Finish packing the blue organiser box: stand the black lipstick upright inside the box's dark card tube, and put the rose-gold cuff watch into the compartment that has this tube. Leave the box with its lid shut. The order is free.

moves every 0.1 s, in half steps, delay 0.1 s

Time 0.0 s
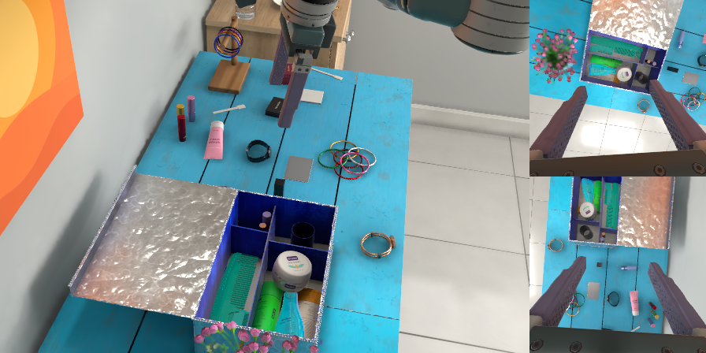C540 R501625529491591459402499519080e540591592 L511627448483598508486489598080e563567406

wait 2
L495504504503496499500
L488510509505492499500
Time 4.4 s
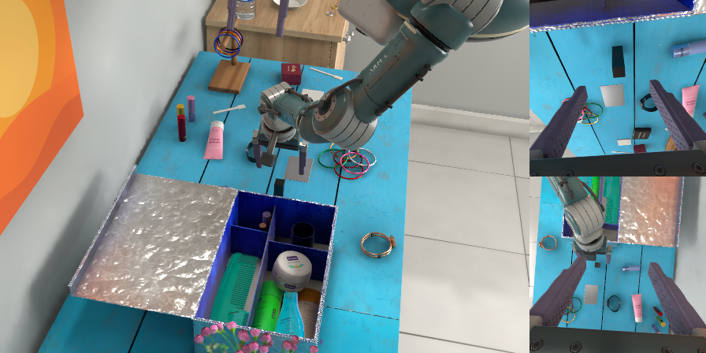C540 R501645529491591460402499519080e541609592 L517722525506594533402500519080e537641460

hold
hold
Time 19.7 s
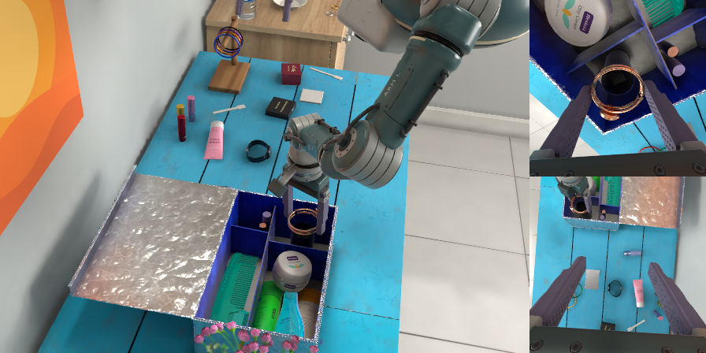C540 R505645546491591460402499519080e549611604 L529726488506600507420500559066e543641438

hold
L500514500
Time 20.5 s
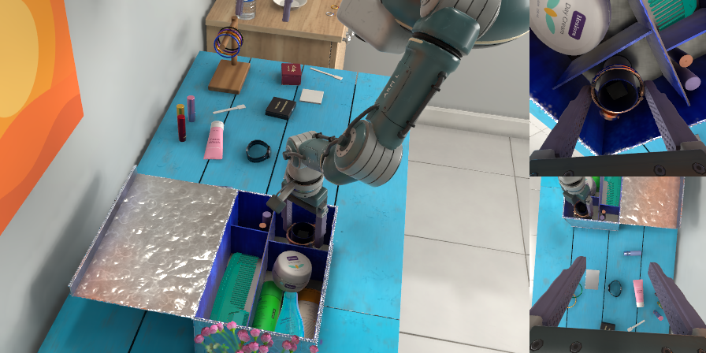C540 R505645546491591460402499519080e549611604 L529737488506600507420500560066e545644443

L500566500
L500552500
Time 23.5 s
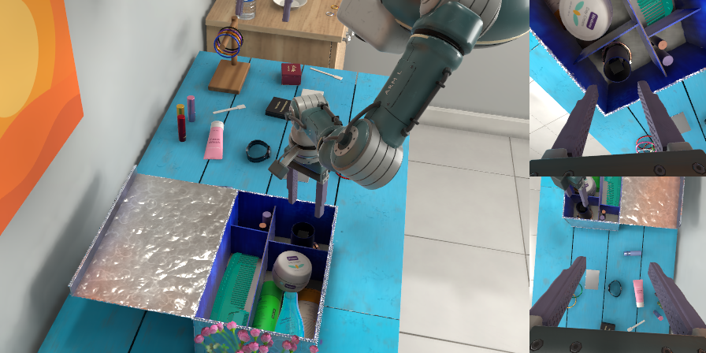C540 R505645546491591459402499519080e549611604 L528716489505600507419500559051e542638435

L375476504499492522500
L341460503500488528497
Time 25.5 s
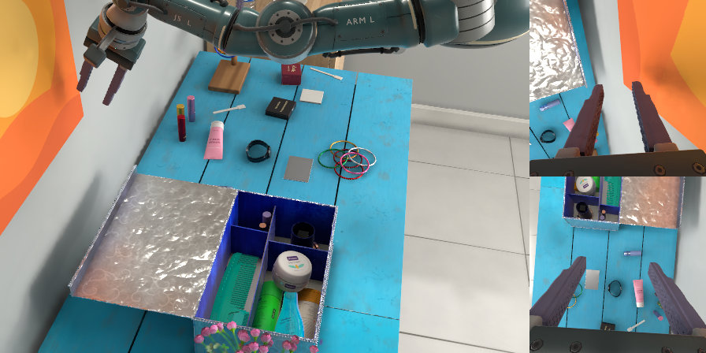C540 R505645546491591459402499519080e549611604 L435652487459589519412456516036e513607463

R500506500e500506500 L500506500e501512503
R500516500e500516500 L500516500e501522503
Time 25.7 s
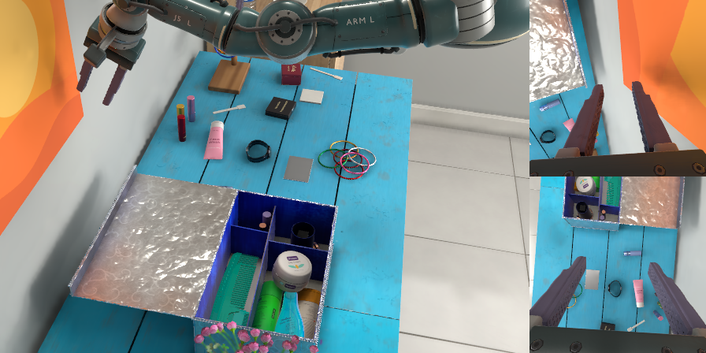C540 R505645546491591459402499519080e549611604 L435652486459589519412456516036e513607463

R500528500e500528500 L502530501e501532503
R500538500e500538500 L500538500e500538500
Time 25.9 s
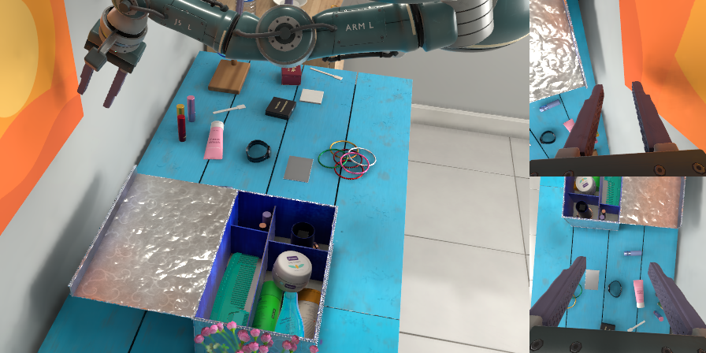C540 R505647546491591459402499519080e549613604 L435655487459589519412456516036e513609463

R500546500e500546500 L500546500e500546500
R500556500e502554501 L500556500e500554500
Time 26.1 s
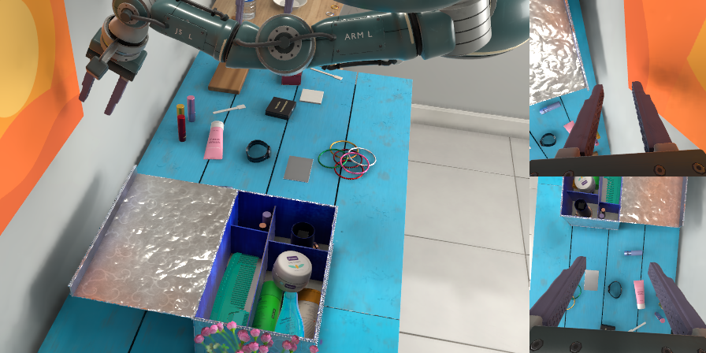C540 R505652546491591459402499519080e549616604 L435659487459589519412456516036e513612463

R500560500e503556499 L500560500e502556501
R500556500e503552499 L500556500e502552501
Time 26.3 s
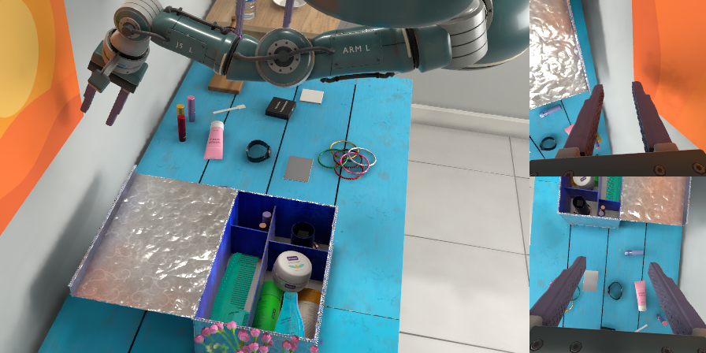C540 R504657546491591459402499519080e549622604 L435665487459589519412456516036e513618463

R500546500e502546501 L500546500e500546500
R500544500e500544500 L500544500e500544500
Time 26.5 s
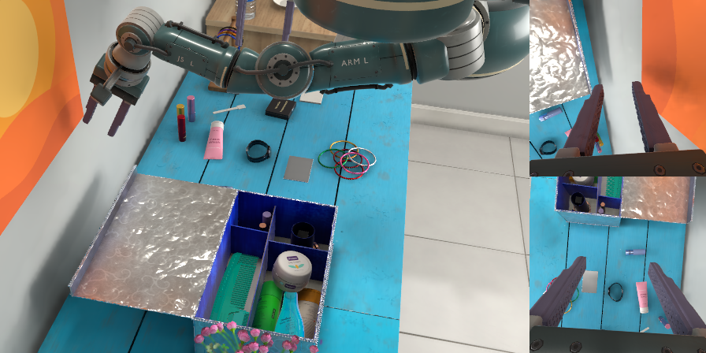C540 R505663546491591459402499519080e549627604 L435670487459589519412456516036e513623463

R500542500e500542500 L500542500e500542500
R500540500e500540500 L500540500e500542500
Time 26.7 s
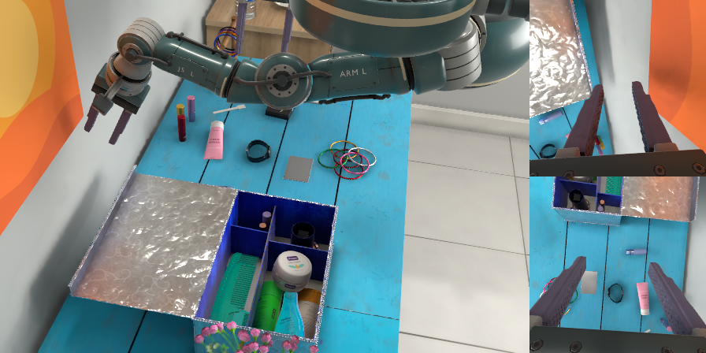C540 R505667546491591459402499519080e549632604 L435675487459589519412456516036e513628463

R500542500e500542500 L500542500e500544500
R500542500e500544500 L500542500e500544500
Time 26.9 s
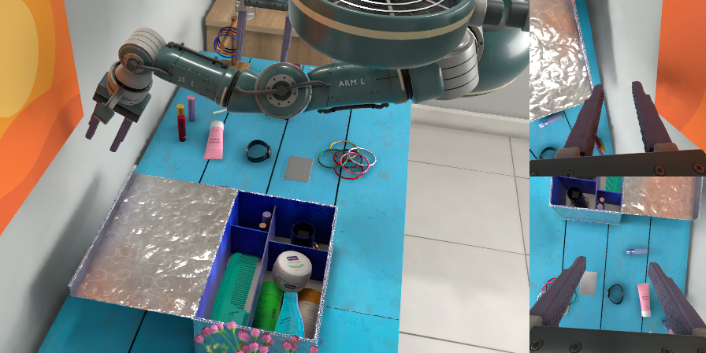C540 R505671546491591459402499519080e549636604 L435679487459589519412456516036e513632463

R500544500e500544500 L500544500e500544500
R500542500e500544500 L498542499e500544500
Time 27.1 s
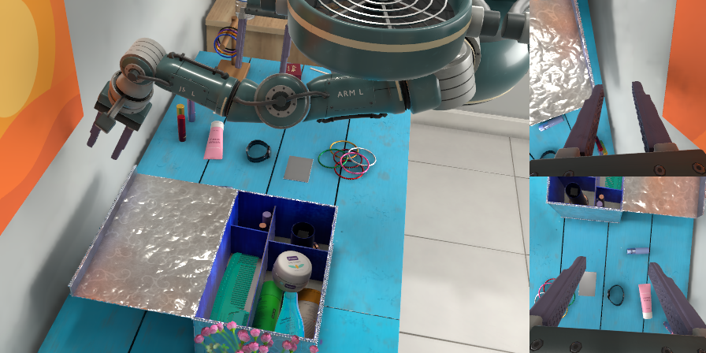C540 R505676546491591459402499519080e549640604 L435683487459589519412456516036e513636463

R500548500e500548500 L500548500e500546500
R500546500e500546500 L500546500e500546500
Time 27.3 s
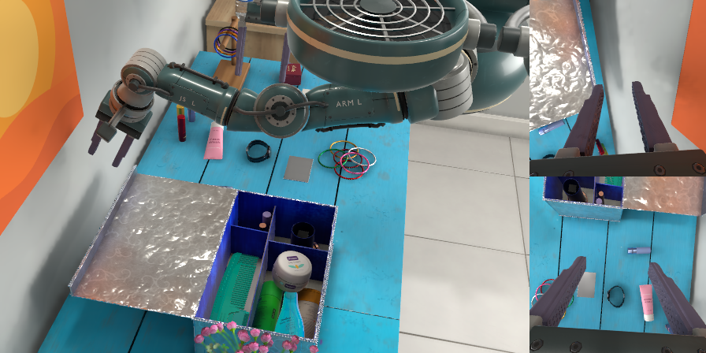C540 R505680546491591459402499519080e549645604 L435687487459589519412456516036e513641463

R500546500e500546500 L500548500e501546498
R499546502e500546500 L500546500e501548498
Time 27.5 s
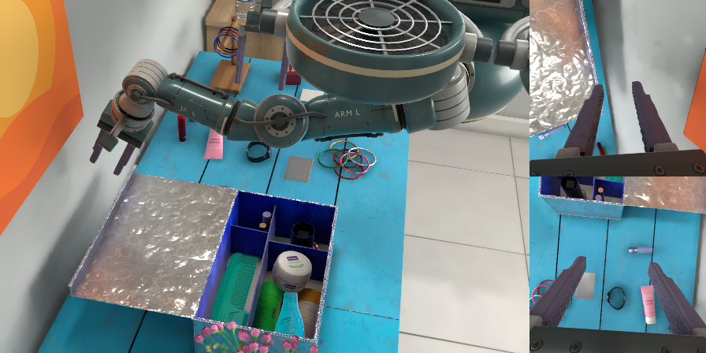C540 R505685546491591459402499519080e549649604 L435692487459589519412456516036e513645463

R500546500e500546500 L500544500e500546500
R500546500e500546500 L500544500e500546500
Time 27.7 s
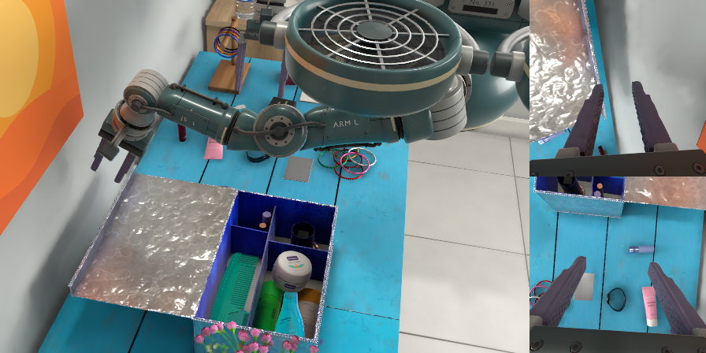C540 R505690546491591459402499519080e549654604 L435697487459589519412456516036e513650463

R500546500e500546500 L500546500e500546500
R500546500e500546500 L500546500e500546500
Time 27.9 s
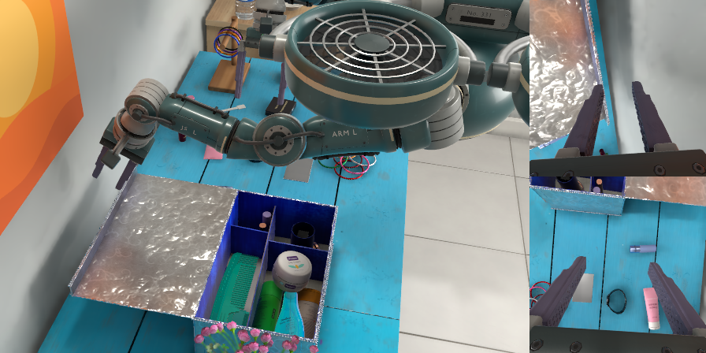C540 R505694546491591459402499519080e549659604 L435702487459589519412456516036e513655463

R500542500e500544500 L500542500e500544500
R500534500e498540499 L500534500e498540499
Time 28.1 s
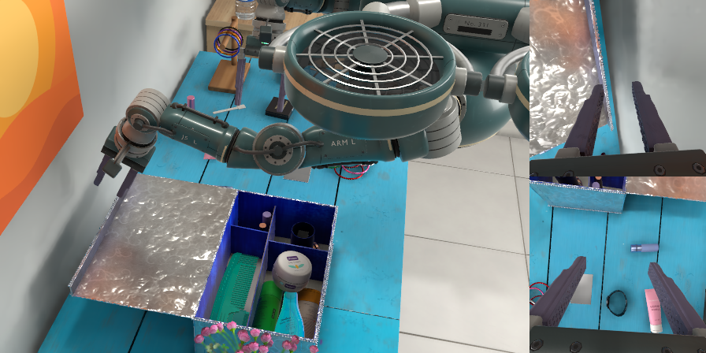C540 R505699546491591459402499519080e549663604 L435706487459589519412456516036e513659463

R500522500e498528499 L500522500e498530499
L500512500
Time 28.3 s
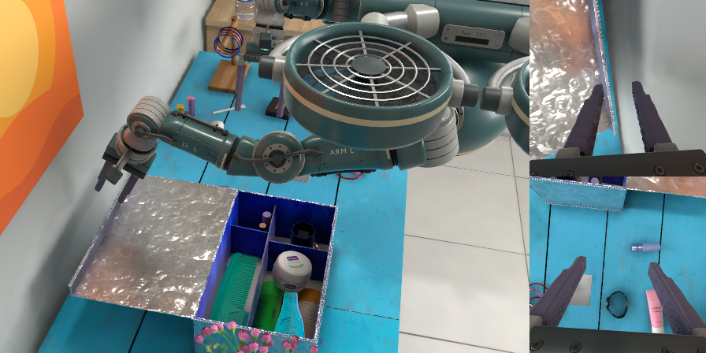C540 R505702546491591459402499519080e549667604 L435709487459589519412456516036e513663463

hold
L500502500
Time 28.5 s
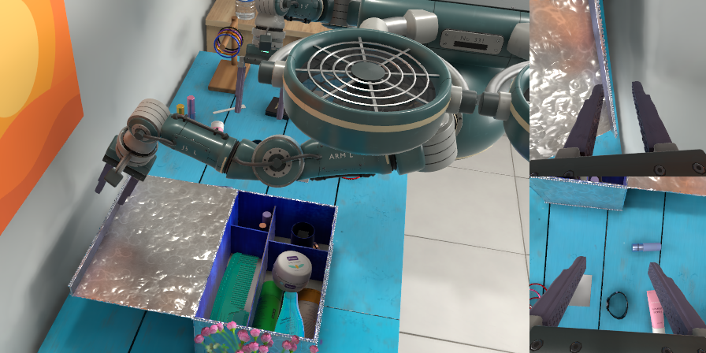C540 R505703546491591459402499519080e549669604 L435710487459589519412456516036e513665463

hold
hold
R500502500
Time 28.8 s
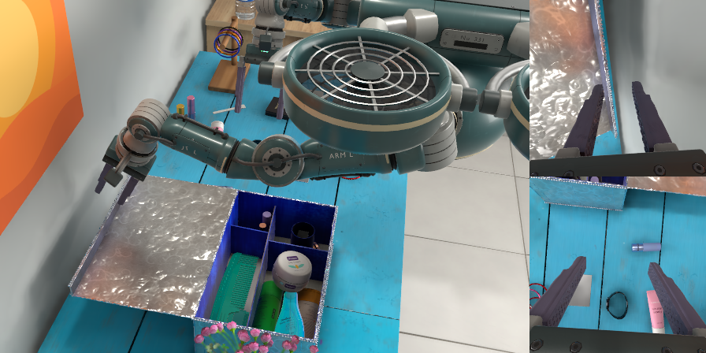C540 R505703546491591459402499519080e549669604 L435710487459589519412456516036e513665463

L500506500500500500497
L499520502500500500497
L499536502
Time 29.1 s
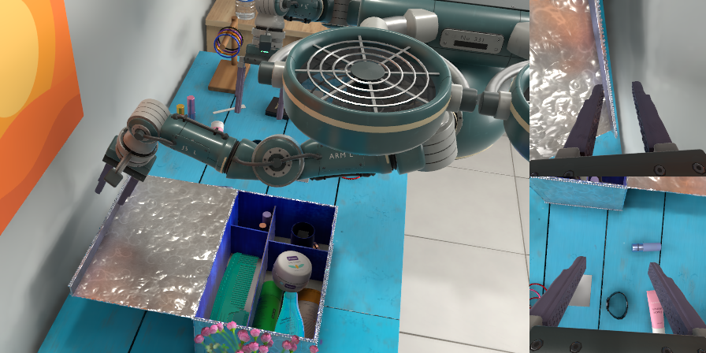C540 R505703546491591459402499519080e549669604 L435710487459589519412456516036e513665463

L499544502499500502500
L500544500499500502497
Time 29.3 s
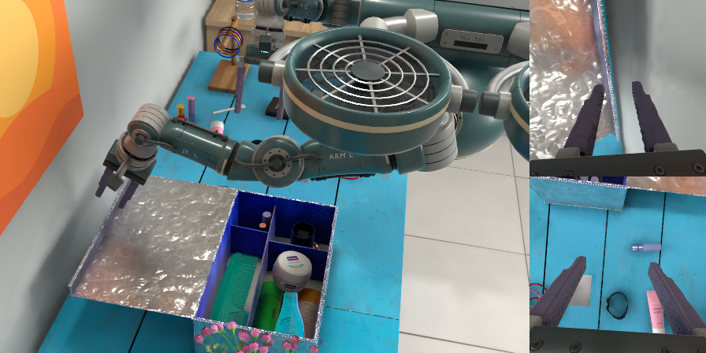C540 R505703546491591459402499519080e549669604 L435714487459589519412456516035e513666464

L502536501500500500497
L500526500500500500497
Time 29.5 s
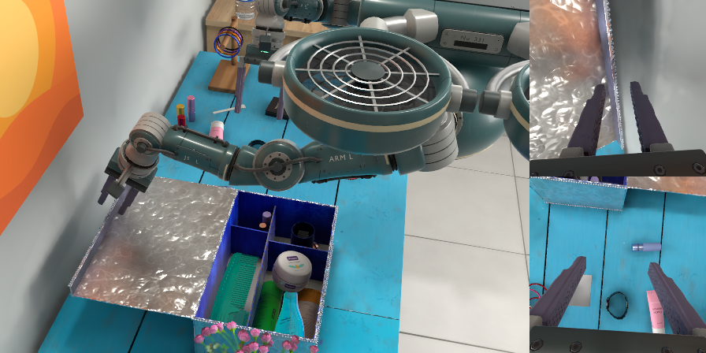C540 R505703546491591459402499519080e549669604 L435718487459589519412456517032e514668464

L500514500500500500497
L500506500500500500497
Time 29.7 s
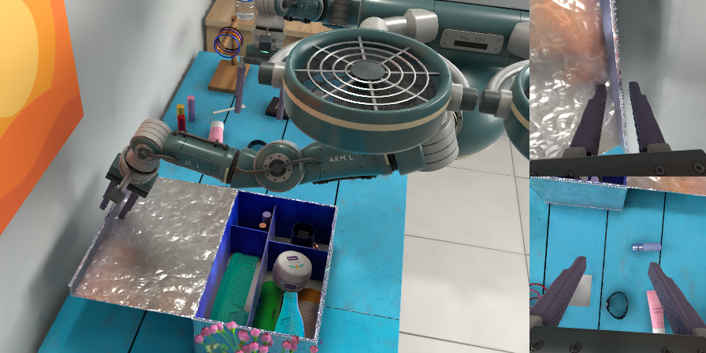C540 R505703546491591459402499519080e549669604 L435721487459589519412456516029e514669464

L500504500500500500497
L500504500500500500497
